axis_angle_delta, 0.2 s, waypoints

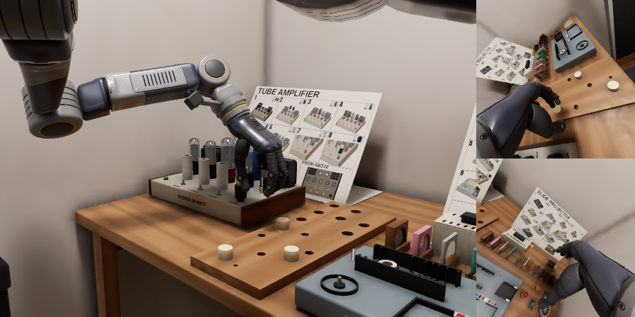R 481 -313 332, 0 0 -100, 100 0 0, 96, tips 15 -12 123, 21 106 124, 4 106 125, -13 107 122, -28 104 102. L 474 182 105, 0 0 -100, -23 97 0, 35, tips 15 -22 125, 24 -72 126, 7 -72 126, -10 -40 66, -21 -39 60. Base. Camera -147 -355 342, 71 67 -22, 69 -73 0

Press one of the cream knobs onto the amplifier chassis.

right position: 0.0 0.0 0.0
left position: -0.6 -1.3 -0.1; rotation: 0.00 0.01 1.00 9.0; gripper: 3.6; thumb: 0.0 0.0 0.0; index: 0.0 0.0 0.0; middle: 0.0 0.0 0.0; ring: 0.0 0.0 0.0; little: 0.0 0.0 0.0
base: 0.0 0.0 0.0
